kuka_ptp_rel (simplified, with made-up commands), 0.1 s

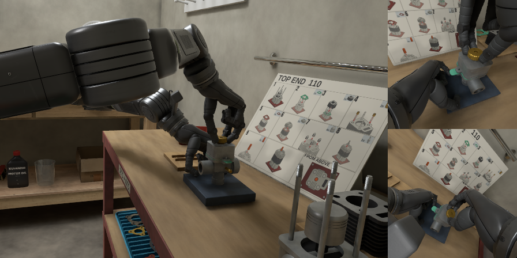R joints 115 13 -92 81 -106 72 -122, 601 39 134, 0 0 -100, 97 25 0, 16, tips 10 31 124, 26 61 125, 6 63 125, -9 40 58, -21 40 53. L joints 85 44 -79 106 48 -54 93, 594 80 30, 11 -57 -81, -98 -18 -1, 39, tips 15 -10 115, 15 -84 117, 6 -44 74, -10 -40 66, -21 -39 59. Torso joints 172. Base. Camera 390 -718 329, 19 96 -22, 98 -18 6

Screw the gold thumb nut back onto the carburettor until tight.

R: PTP_REL {A1 0.60, A2 -1.78, A3 -0.78, A4 -1.05, A5 -0.70, A6 3.31, A7 6.51}
R: GRIP(1.8)
L: GRIP(41.0)
